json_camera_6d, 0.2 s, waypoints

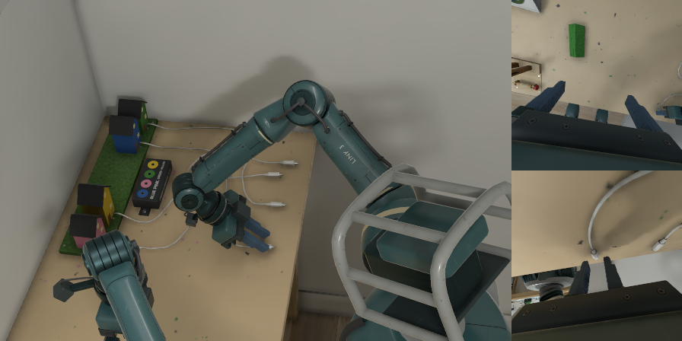R 15 147 1638, 72 50 48, 6 -74 67, 26. L -201 263 1261, 5 68 73, 16 -73 66, 110. Base. Camera 2134, -5 -68 -73
{"right": {"position": [0.015, 0.147, 1.638], "rotation": [-0.694, 0.456, 0.557, 0.058, -0.736, 0.674], "gripper": 0.026}, "left": {"position": [-0.201, 0.263, 1.261], "rotation": [-0.986, -0.082, 0.148, 0.160, -0.732, 0.662], "gripper": 0.110}, "base": [0.000, 0.000, 0.000]}

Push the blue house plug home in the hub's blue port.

{"right": {"position": [0.015, 0.149, 1.641], "rotation": [-0.695, 0.454, 0.558, 0.057, -0.738, 0.672], "gripper": 0.026}, "left": {"position": [-0.201, 0.263, 1.261], "rotation": [-0.986, -0.082, 0.148, 0.161, -0.732, 0.662], "gripper": 0.110}, "base": [0.000, 0.000, 0.000]}
